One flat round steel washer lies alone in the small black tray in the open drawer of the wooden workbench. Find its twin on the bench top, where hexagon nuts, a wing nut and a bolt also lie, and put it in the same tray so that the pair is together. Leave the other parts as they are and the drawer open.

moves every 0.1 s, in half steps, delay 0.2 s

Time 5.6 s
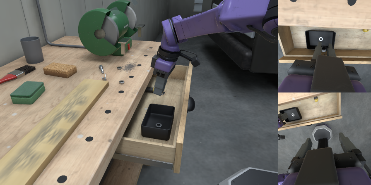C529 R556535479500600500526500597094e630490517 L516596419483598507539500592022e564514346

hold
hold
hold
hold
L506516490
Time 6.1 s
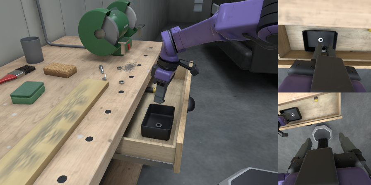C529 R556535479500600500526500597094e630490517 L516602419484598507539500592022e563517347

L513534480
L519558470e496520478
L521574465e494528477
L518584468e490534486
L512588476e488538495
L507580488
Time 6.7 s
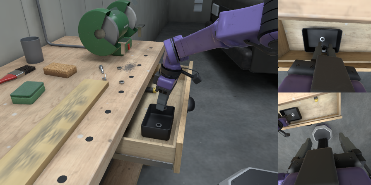C529 R556535479500600500526500597094e630490517 L518610415484598507539500592022e562519345

L502568493
L501550498
L500534500500500500510
L502520499500500500509
L500510500
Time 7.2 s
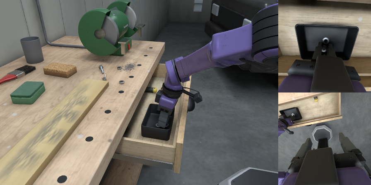C529 R556535479500600500526500597094e630490517 L519625412484598507539500592022e560525345

hold
R500500500
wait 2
L500482500
L500458500
L501422502e515464479
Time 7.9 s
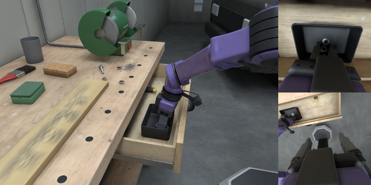C529 R556535479500600500526500597094e630490517 L520627412484598507539500592031e560526346

L501394502500500500513e520454476
L501374502e525448472
L501362502499500498532e530444475
L501358502e531446477
L501356502499500498520e532446481
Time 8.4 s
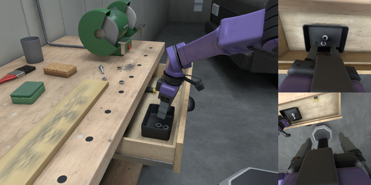C529 R556535479500600500526500597094e630490517 L520610413484598507539500592059e562520342

L502360499e531448485
L502368499e530452489
L500388500e526460495
L501412502e520470498
L500446500
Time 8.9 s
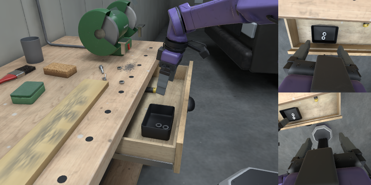C529 R556535479500600500526500597094e630490517 L520583413484598507538500592094e569509338

L500472500
hold
hold
hold
hold
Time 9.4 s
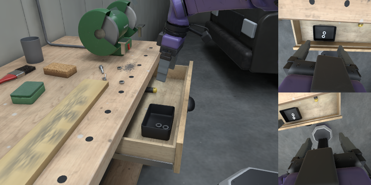C529 R556535479500600500526500597094e630490517 L520574413484599507539500592094e571505338

hold
hold
hold
hold
hold
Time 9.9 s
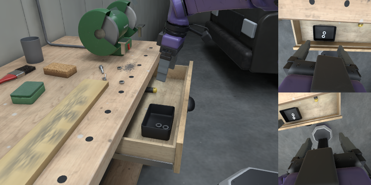C529 R556535479500600500526500597094e630490517 L520574413484599507539500592094e571505338

hold
hold
hold
hold
hold
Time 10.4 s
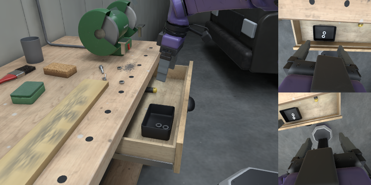C529 R556535479500600500526500597094e630490517 L520574413484599507539500592094e571505338

done
